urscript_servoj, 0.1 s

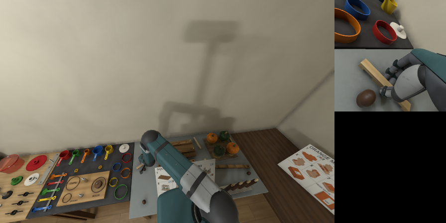R joints -40 81 93 -31 0, 452 347 16, -1 0 -100, 77 64 -1, 12, tips 15 32 125, 24 60 125, 6 58 125. Torso joints 936. Base. Camera 23 167 1033, 73 -6 -68, -8 -100 0
servoj([-0.6959, 1.4168, 1.6310, -0.5435, 0.0040])
rq_move(224)
set_thumb([0.015, 0.032, 0.125])
set_index([0.024, 0.060, 0.125])
set_middle([0.006, 0.058, 0.125])
set_torso([0.936])
set_base([0.000, 0.000, 0.0000])

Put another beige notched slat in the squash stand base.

servoj([-0.6943, 1.3590, 1.6840, -0.5360, 0.0115])
rq_move(255)
set_thumb([0.016, 0.043, 0.122])
set_index([0.023, 0.055, 0.124])
set_middle([0.006, 0.053, 0.123])
set_base([0.000, 0.000, 0.0001])
